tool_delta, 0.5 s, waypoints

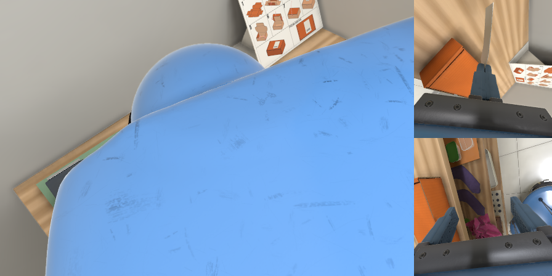R 340 809 578, -9 91 41, 65 36 -66, 94. L 38 720 661, 9 77 63, 0 -63 77, 0. Base. Camera 890, -1 78 63, 100 1 0

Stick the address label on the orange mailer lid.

R500500500 L379515535480457548501 B500500500
